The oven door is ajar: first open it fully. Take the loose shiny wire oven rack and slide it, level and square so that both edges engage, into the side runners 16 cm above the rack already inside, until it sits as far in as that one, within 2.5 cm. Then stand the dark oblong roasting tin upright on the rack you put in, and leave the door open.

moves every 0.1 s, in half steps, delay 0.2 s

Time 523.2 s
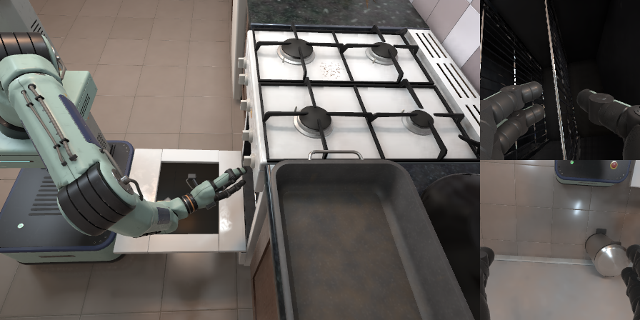C556 R282590269500600500600500504153t500408677i515590678m485590678e246510349 L508701369582510556516402493040t500532676i515470678m485469678e442610303

L483482451498516533500
L483482451496518532500
L483482451496518532500
L483482451496516534500
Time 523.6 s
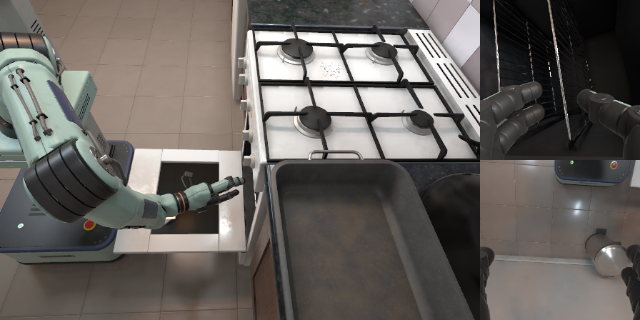C556 R282590269500600500600500504153t500408677i515590678m485590678e246510349 L504698359584530546538408492040t500532676i515470678m485469678e440592302

L486482449496516534500
L486482449496518532500
L485484451496518532500
L485484451496518534500
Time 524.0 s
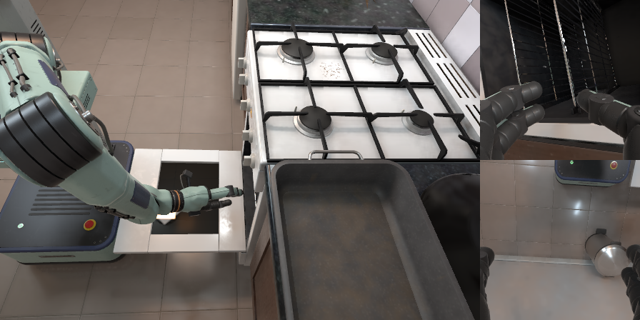C556 R282590269500600500600500504153t500408677i515590678m485590678e246510349 L500695346578553533559421487040t500532676i515470678m485469678e440568309

L485482451496518534500
L485482451496518532500
L486482449496518532500
L488484450498518534500
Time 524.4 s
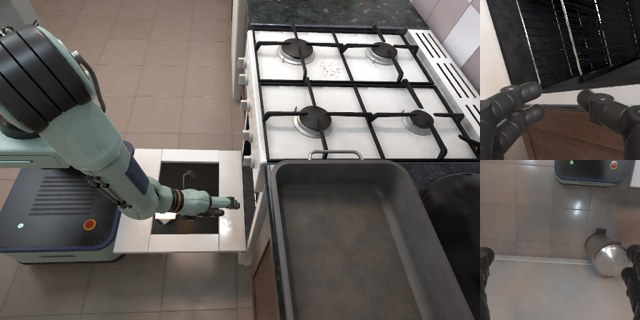C556 R282590269500600500600500504153t500408677i515590678m485590678e246510349 L497692337569569523573434481040t500532676i515470678m485469678e440556317

L489484452496518532500
L488486456497520530500e494462533
L491486463497522528500
L493490471498524526500
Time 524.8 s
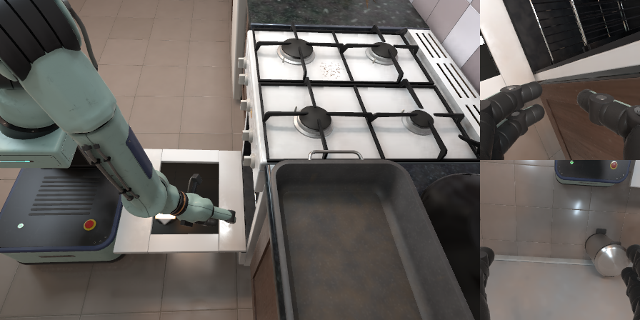C556 R282590269500600500600500504153t500408677i515590678m485590678e246510349 L494689327553583514583451472040t500532676i515470678m485469678e439545325

L497492479497528522500
L497494487498530518500
R500500502 L501496496499532514500
L500498498499534514500
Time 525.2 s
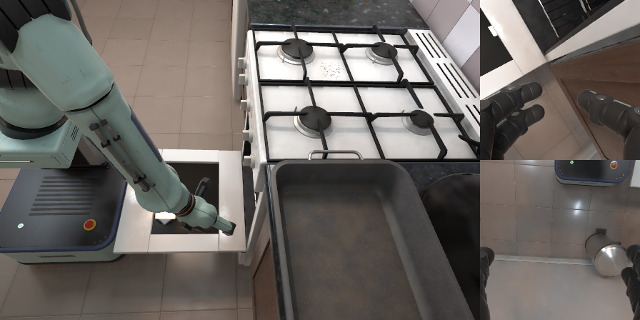C556 R282590269500600500600500504153t500408677i515590678m485590678e246510349 L492688320539592504584466458040t500532676i515470678m485469678e437540329

L502498500499536514500
L502498500497536512500
L502498500498530510500
L503498503498524508500
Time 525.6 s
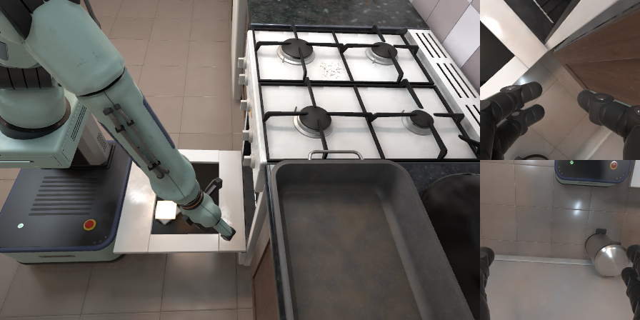C556 R282590269500600500600500504153t500408677i515590678m485590678e246510350 L492687319529596495575474439040t500532676i515470678m485469678e439539333

L500500500499516506500
hold
L500500500
hold
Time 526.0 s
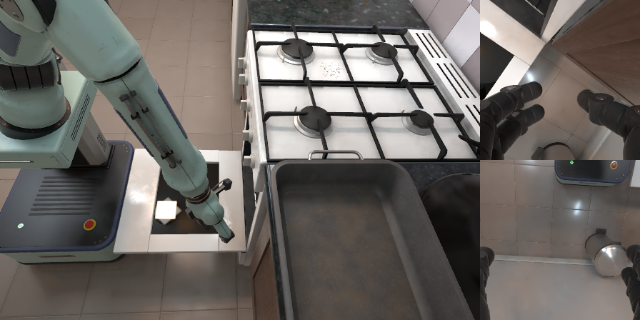C556 R282590269500600500600500504153t500408677i515590678m485590678e246510350 L492687319522597489564477426040t500532676i515470678m485469678e443538338

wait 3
L500502498
hold
hold
L500500500
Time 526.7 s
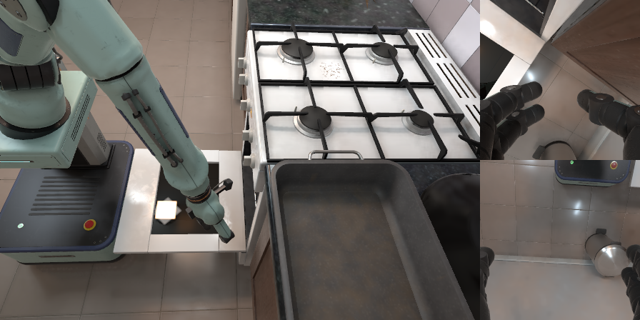C556 R282590269500600500600500504153t500408677i515590678m485590678e246510350 L492687319522597489564477426040t500532676i515470678m485469678e443538338

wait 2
R500496500 L500496500
R500488500e500486500 L500488500e500488498
R500474500e498472500 L500474500e502474500
R500460500e498460500 L500460500e500460500
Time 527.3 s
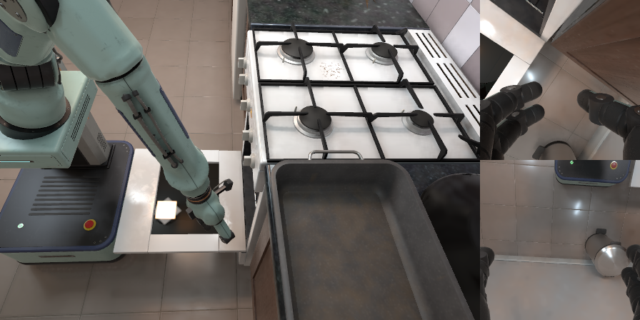C556 R282589269500600500600500504153t500408677i515590678m485590678e246510350 L492687319522597489564477426040t500532676i515470678m485469678e443538338

R500450500e500458500 L500450500e493452496
R500446500e502456500 L498446500e491450496
R500452500e500456500 L500452500e495454497
R500454500e500456500 L500454500e497456497
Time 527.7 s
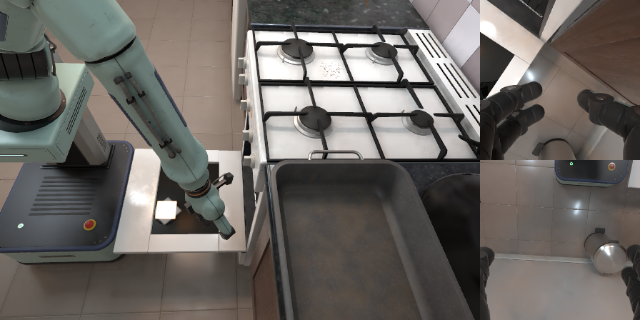C556 R282580269500600500600500504153t500408677i515590678m485590678e246503350 L492678319522597489564477426040t500532676i515470678m485469678e442531337

R498456500e500456500 L500456500e498456500
R500458500e500456500 L500456500e500456500
R500458502e500456500 L500458502e502458500
R500458500e500456500 L500458500e500458500
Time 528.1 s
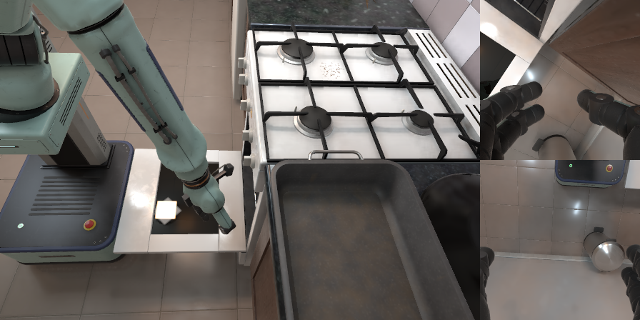C556 R282571269500600500600500504153t500408677i515590678m485590678e246494350 L492668319522597489564477426040t500532676i515470678m485469678e441521337

R500456500e500458500 L500456500e500458500
R500460500e500458500 L500458500e502458500
R500458500e500456500 L500458500e502458500
R500462500e500456500 L500462500e506460501
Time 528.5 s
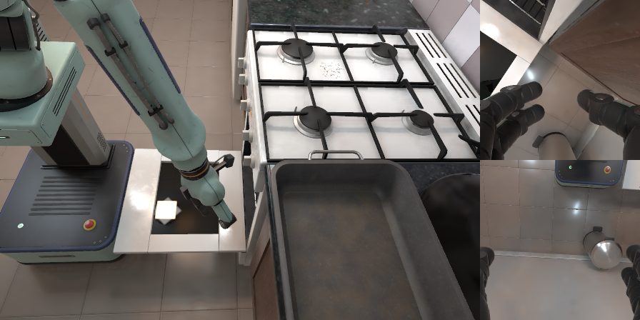C556 R282562269500600500600500504153t500408677i515590678m485590678e246485350 L492659319522597489564477426040t500532676i515470678m485469678e441512337

R500472500e500460498 L500472500e513468505
R500486500e500476498 L500486500e510484502
R500496500 Le504494501
hold
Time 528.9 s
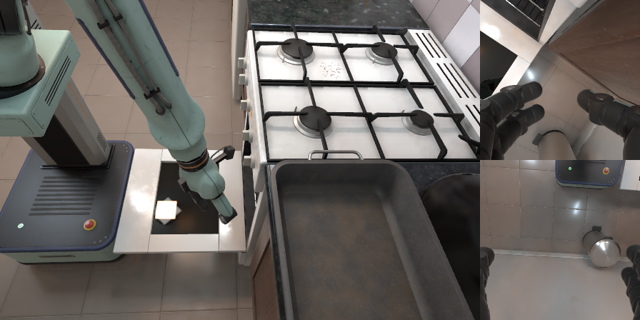C556 R282555269500600500600500504153t500408677i515590678m485590678e246476349 L492653319522597489564477426040t500532676i515470678m485469678e443504338

hold
hold
hold
L500480490499494498500
L503460478495488495500
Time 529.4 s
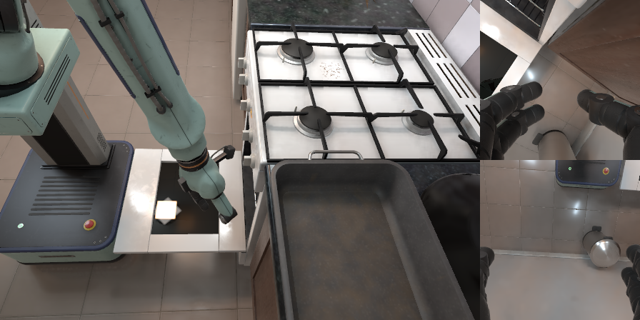C556 R282555269500600500600500504153t500408677i515590678m485590678e246475349 L492653319522597489564477426040t500532676i515470678m485469678e443504338

L504446468493484494500e454470487
L504442466494482492500e445470482
L507440465494482492500e436472474
L507440465492482492500e432476469
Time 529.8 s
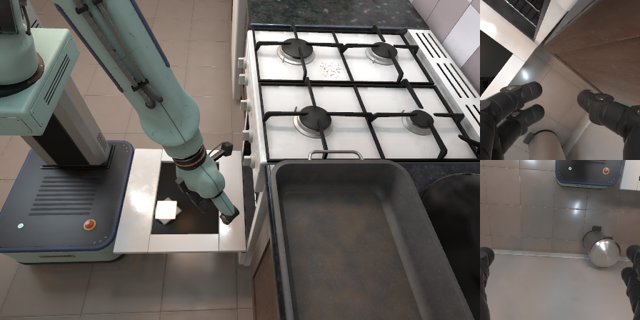C556 R282555269500600500600500504153t500408677i515590678m485590678e246475349 L493646315525596488568473432040t500532676i515470678m485469678e437500336

L507440465492480492500e430480466
L505438462494480490500e426484465
L506430458492478490500e421484468
L507422454490476489500e417486469
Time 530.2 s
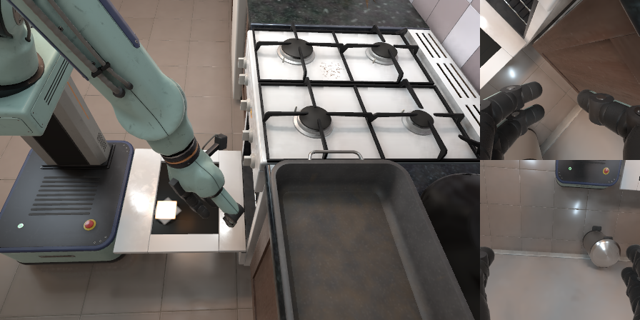C556 R282555269500600500600500504153t500408677i515590678m485590678e246475349 L494633308532594486575466443040t500532676i515470678m485469678e424494331

L508416451491474487500e409494461
L509412447491472487500e399506450
L510410445489470487500e394518445
L512408443489470485500e398530444
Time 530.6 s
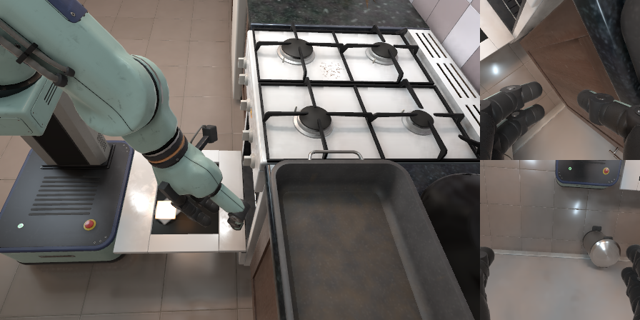C556 R282555269500600500600500504153t500408677i515590678m485590678e246475349 L496617299542590486580457459040t500532676i515470678m485469678e407491324

L521418448491470485500e416544440
L532434454493470486500
L552454464496470484500
L569472472498470483500
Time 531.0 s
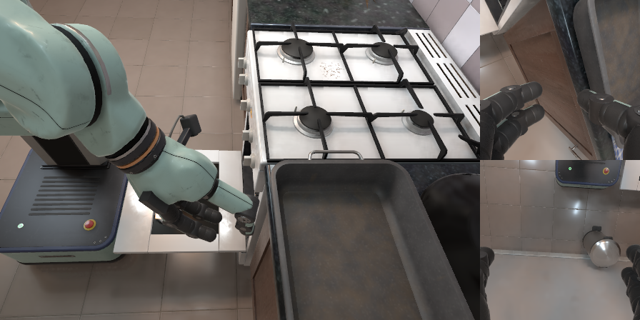C556 R282555269500600500600500504153t500408677i515590678m485590678e246475349 L499598287552585490582447480040t500532676i515470678m485469678e387496313

L568488482498474485500
L555496487499480489500
L532496496500488494500
L511498499
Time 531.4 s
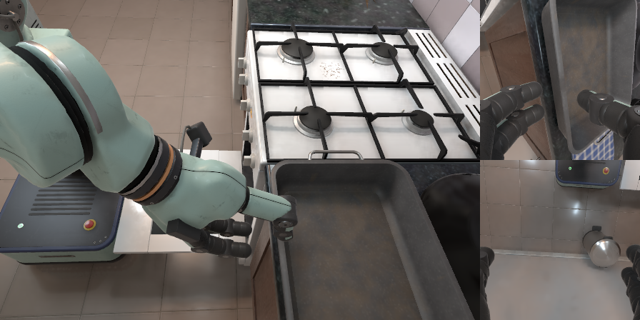C556 R282555269500600500600500504153t500408677i515590678m485590678e246475349 L513591281563578501578437500040t500532676i515470678m485469678e386514298

hold
hold
hold
L506522500
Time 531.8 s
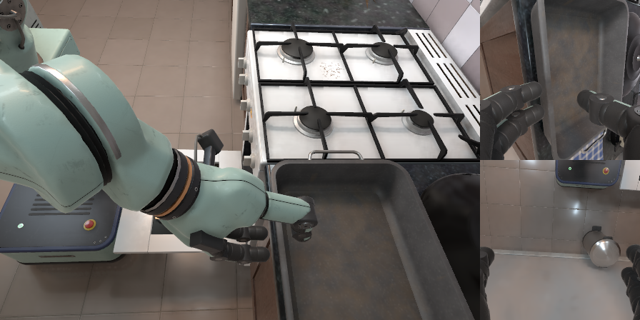C556 R282555269500600500600500504153t500408677i515590678m485590678e246475349 L516590281564577503577436503040t500532676i515470678m485469678e387516297

L512544501
L514552501
L510546500
L506540501
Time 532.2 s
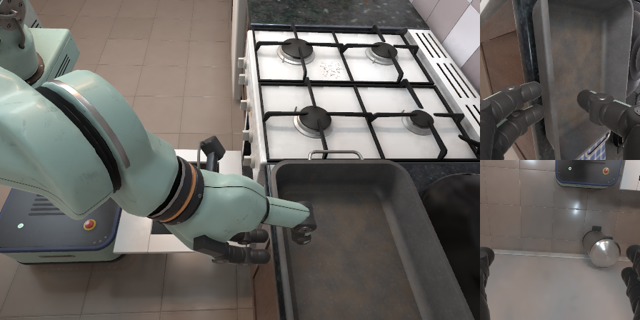C556 R282555269500600500600500504153t500408677i515590678m485590678e246475349 L517595281564577503577436503040t500532676i515470678m485469678e388518296

L504538499
L506530500
L504522499
L502510500
